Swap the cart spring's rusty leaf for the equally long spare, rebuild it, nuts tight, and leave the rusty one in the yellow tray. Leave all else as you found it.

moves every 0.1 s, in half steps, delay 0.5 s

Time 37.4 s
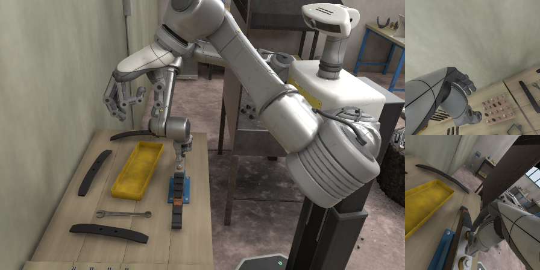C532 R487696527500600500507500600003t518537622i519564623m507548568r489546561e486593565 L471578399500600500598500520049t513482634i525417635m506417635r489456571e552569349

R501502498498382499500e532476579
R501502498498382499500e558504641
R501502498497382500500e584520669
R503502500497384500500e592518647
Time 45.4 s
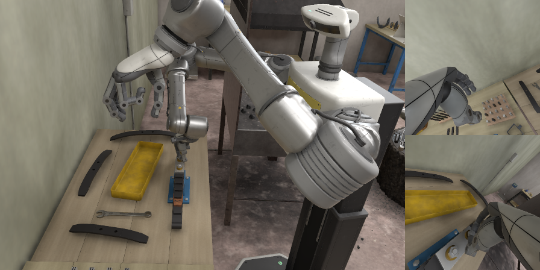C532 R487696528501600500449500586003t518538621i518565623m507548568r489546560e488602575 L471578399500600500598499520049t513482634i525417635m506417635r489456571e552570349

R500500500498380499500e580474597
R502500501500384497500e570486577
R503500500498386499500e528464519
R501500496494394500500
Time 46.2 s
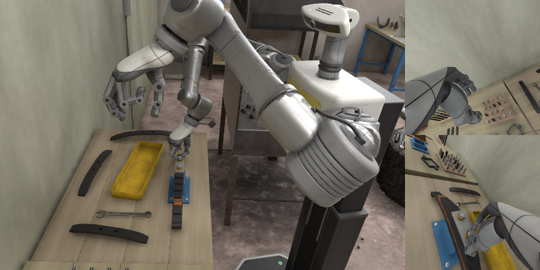C532 R486696528501600502427502431003t518538621i518566623m507548568r489546560e509584604 L471578400500600500598500520049t513482634i525417635m506417635r489456571e552570349

Rt500500499
Ri500501499
Rt500499500i500501500
Rt499497500i499503500
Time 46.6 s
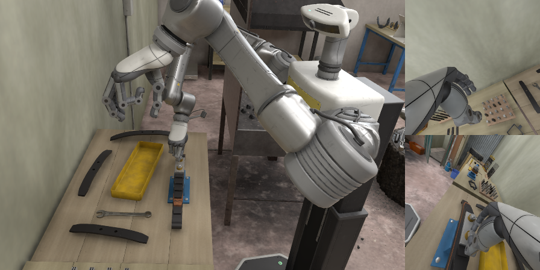C532 R486696528499600500480500402004t517537622i519565623m507548568r489546560e502569588 L470578399501600500598499520049t513482634i525417635m506417635r489456571e552570349

hold
Ri500501500
Rt500498500m500499505r500498504
Rt500498501m500498507r500499506
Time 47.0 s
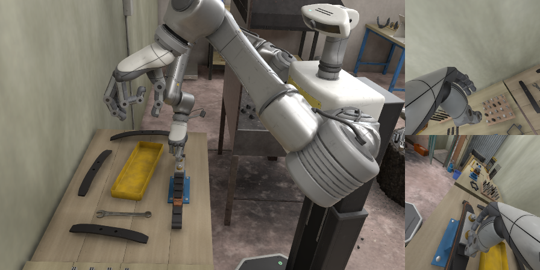C532 R486696528500600500481500402006t517536621i518568623m507548568r489546560e501568586 L471578400500600500598500520049t513482634i525417635m506417635r489456571e552570349

Ri500501500m500498508r500499506
Ri500501500m499500507r500499506
Rt500499500m499501505r500499505
Rm500501504r500499504
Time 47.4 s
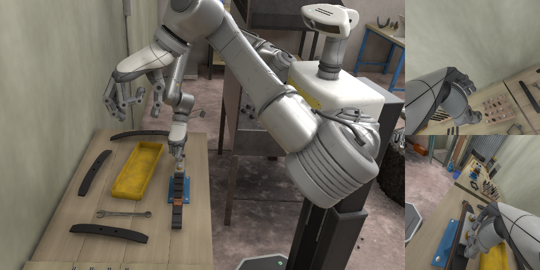C532 R486696528500600500481500402010t517533621i518570623m507548568r489546560e501568586 L471578399500600500598500520049t513482634i525417635m506417635r489456571e552570349

R501500498500520500500
R503500497500552500500
R507500501500572500500r500500501
R508498507500578500500
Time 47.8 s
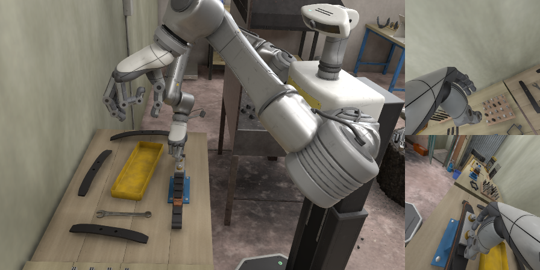C532 R486696528500600500481500402010t517532622i518571623m507546577r489544568e501568586 L471578400500600500598500520049t513482634i525417635m506417635r489456571e552570349

R505498510499582502500
R500496506500586503500e518582534
R498496499500598503500
R501498493500612503500e449572461
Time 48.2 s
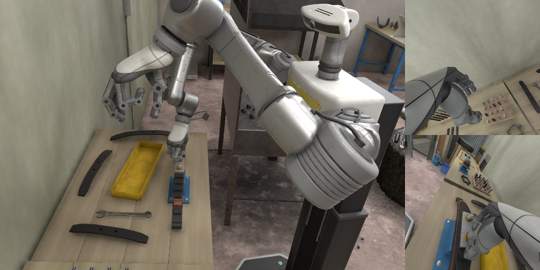C532 R486697527501600500457501410012t516531622i518571623m507547580r489544571e504572593 L470578399501600500598499520049t513482634i525417635m506417635r489456571e552570349

R504500495500620503500e426574430
R505498497503622503500e417568409
R504498498503622503500
R505498497503620500500e441556406
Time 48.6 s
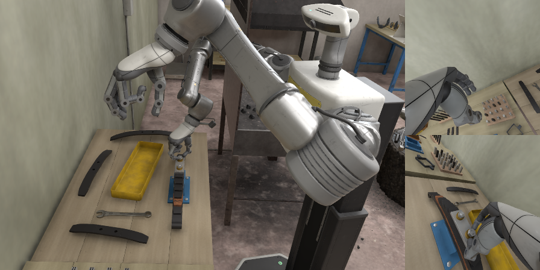C532 R486696529501600500413501451012t516531622i518571623m507547580r489544571e514592611 L471577400500600500598500520049t513482634i525417635m506417635r489456571e552570349

R507500495503620500500e441512398
R504500495504620498500e445472399
R501498496504620498500e457450415
R500496497503622500500e478476452
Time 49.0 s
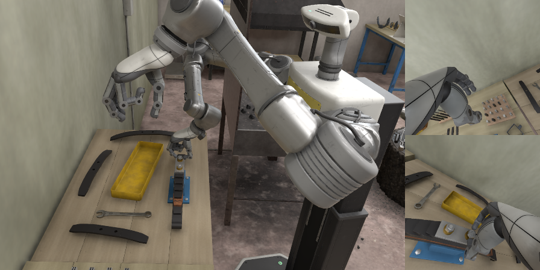C532 R486696528501600499407501537012t516531622i518571623m507547580r489544571e502606599 L470578400501600500598499520049t513482634i525417635m506417635r489456571e552570349

R498496499502622501500
R500500500500622500500
R499500502498622499500e516534533
R499500502498622499500
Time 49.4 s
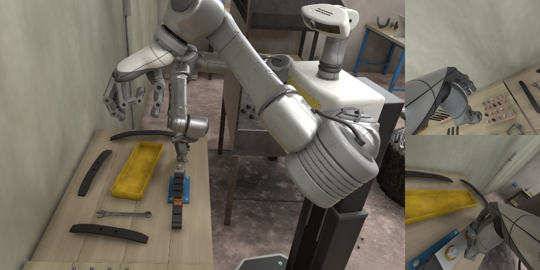C532 R487697528500600499469501595012t516531622i518571623m507547580r489544572e491610580 L471578399500600500598500520049t513482634i525417635m506417635r489456571e552570349

R499500502498622499500
R500500500500622500500
R499500502499620502500
R499500502499622502500
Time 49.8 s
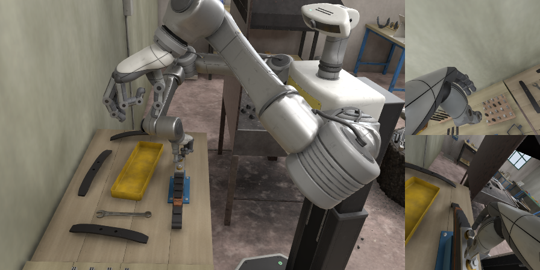C532 R487696527500600500556500583012t516531622i518571623m507547580r489544572e489610576 L471578399500600500598500520049t513482634i525417635m506417635r489456571e552569349

R500500503497622500500
R500500503497622500500
R500498503499620502500
R500498503499622502500
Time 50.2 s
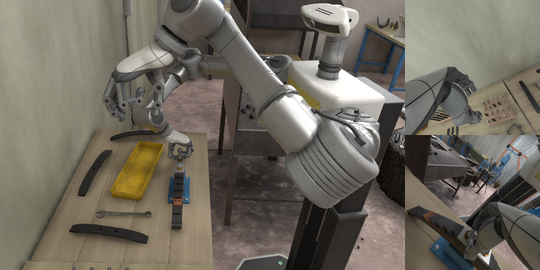C532 R486696527500600501600500508012t516531622i518571623m507547580r489544572e495616588 L471578399500600500598500520049t513482634i525417635m506417635r489456571e552569349

R500498503497622503500t501504500i500496500
R502498501497618503500
R503496500496586502500t501504500i500495500e521448518 Le496504502
R501496498496540502500t501504500i500501500
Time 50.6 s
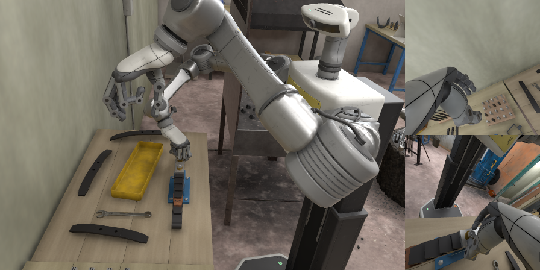C532 R486696527500600501569501427012t516531622i518571623m507547580r489544572e508616605 L471578400500600500598500520049t513482634i525417635m506417635r489456571e552569349

Rt501504500i500501500
Rt501504500
R503500500500474500500t500502499i500495499r500500499
R503498497500436500500t500506498i501491497m500500497r500500497
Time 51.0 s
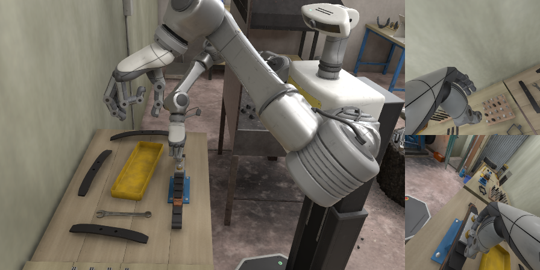C532 R486697528501600501490501401007t517534622i518568624m507547580r489544572e522609618 L471578400500600500598500520049t513482634i525417635m506417635r489456571e552569349

R502498494500408500500t500510496i502487495
R501500496500394500500t501510497m500500496r500500497
R501498496500384500500t501511496i502489495m500500497r500500497e429528435
R504498495500380500500t501511497m500500497r500500497
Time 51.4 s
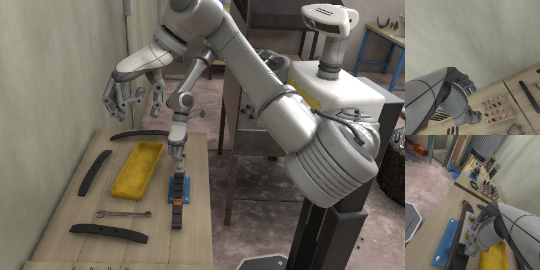C532 R486696528500600500482500402005t517537622i518569624m507547580r489544571e523604619 L470578400501600500598499520049t513482634i525417635m506417635r489456571e552570349

R505498497502378501500t501511497m500500497r500500497
R505498497503380500500t501510497m500500497r500501497
R504498498504380501500t501511496i502490496m500500497r500501497
R504498498504378501500t501511496m500500497r500501497
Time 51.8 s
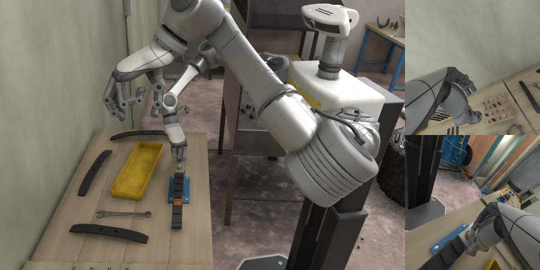C532 R486697527500600500550500413002t518538621i518565623m507547576r489544568e516613614 L470578400500600500598500520049t513482634i525417635m506417635r489456571e552570349

R506498500504378501500t501511496m500500497r500501497e449486416
R506498500503378503500
R504498501503378503500t501511497m500501498r500501498
R504498501503380503500t501511496m500501498r500501499e474470448
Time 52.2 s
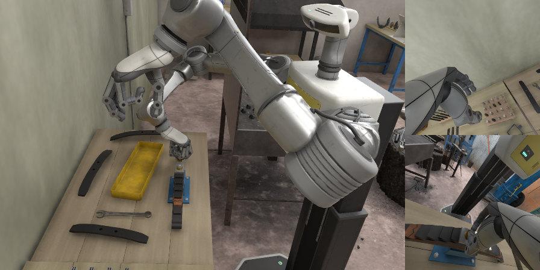C532 R486696527500600498599500484003t518537622i519565623m507547573r489544564e502616597 L470578400500600500598500520049t513482634i525417635m506417635r489456571e552570349

R503498503503380503500
R503498503502380501500
R502498501502380501500e492458482
R500498503500378503500
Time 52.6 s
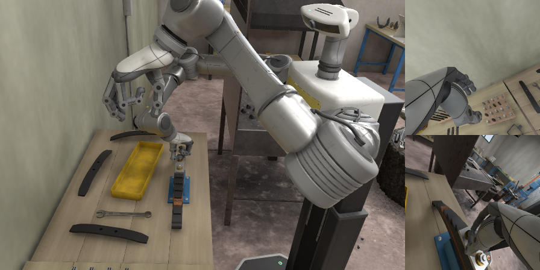C532 R487696527500600499574501568002t518537622i519565623m507547569r489546561e492613582 L471578399501600500598499520049t513482634i525417635m506417635r489456571e552569349

R500498503500378503500
R500498503499380502500
R500500503500380500500e526444546
R499498502500380500500e541448568
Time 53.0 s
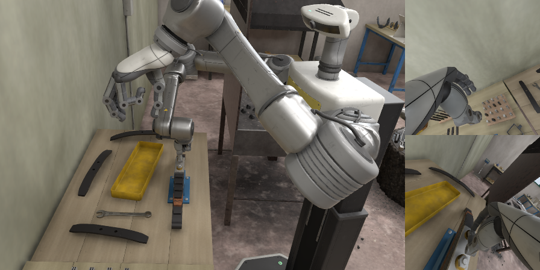C532 R487696527501600500494500600003t518538621i519565623m507548568r489546560e488606574 L471578399501600500598499520049t513482634i525417635m506417635r489456571e552570349

R499498502499380502500
R500500500497380500500e567454590
R500500500498380499500e579472598
R502500501498380499500e574486583
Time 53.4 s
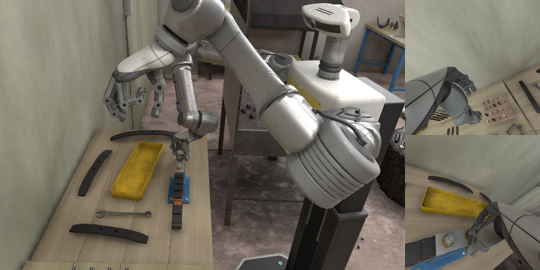C532 R487696528501600500417501556003t518538621i519565623m507548568r489546560e490596578 L471578399500600500598500520049t513482634i525417635m506417635r489456571e552569349

R503500500498382499500e530464521
R502500494496386499500
R498498493494394500500t501507498i502490496
R497496497498432499500t500503499i500497499
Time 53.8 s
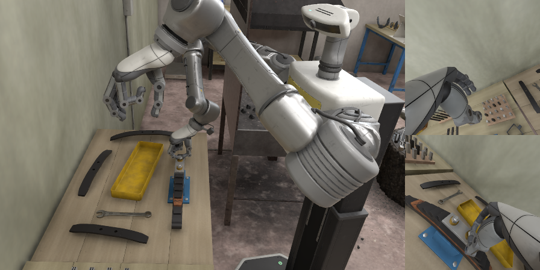C532 R486696528501600501405501470003t518538621i519565623m507548568r489546560e501585594 L471578400500600500598500520049t513482634i525417635m506417635r489456571e552570349

Rt500501500i500501501
R503498500501498498500i499502500
Rt500501499i500502500
Ri500502500
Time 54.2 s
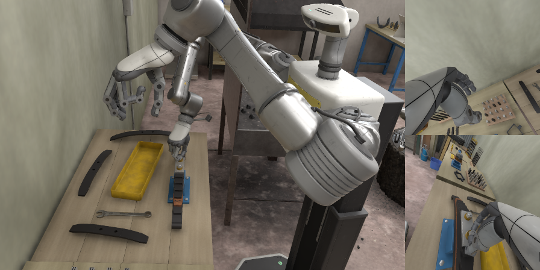C532 R486696528499600500461499408003t518538621i519565623m507548568r489546560e507576599 L471578400500600500598500520049t513482634i525417635m506417635r489456571e552570349

Rt500498499i500503500
Ri500503500
R501500498502500501500t500498500i500502500
hold
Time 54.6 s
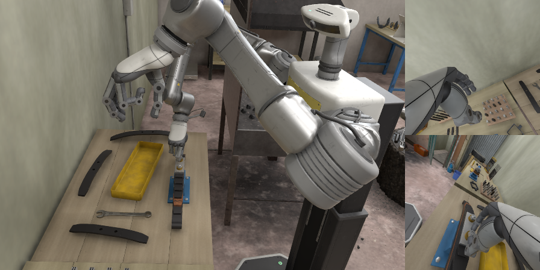C532 R486696528500600499481499402005t517536622i518567624m507548568r489546560e501568587 L471578399500600500598500520049t513482634i525417635m506417635r489456571e552570349

Ri500499500
hold
Rt500499501m500499505r500498504
Rt500498501m500498507r500499506
